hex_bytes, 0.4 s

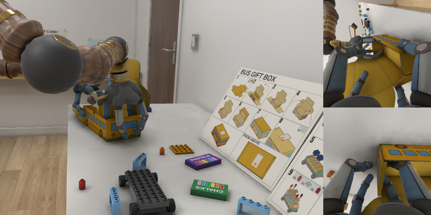R -99 333 1039, 15 98 16, 15 -18 97, 41, tips 0 -30 179, 35 -1 181, 0 31 179, -30 0 179. L -228 252 1189, 57 34 -75, -65 75 -16, 127, tips 0 92 179, 55 0 178, 0 -55 178, -108 -6 178. Base. Camera 371, 1 23 97, 100 -6 0

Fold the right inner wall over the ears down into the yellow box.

7FC81D7DF81D80D800CB98008008007CE7FB7EA8008008008008008007D97FD8038067EC80A78B8007B38007958007E280086B7E285A80B811800800800
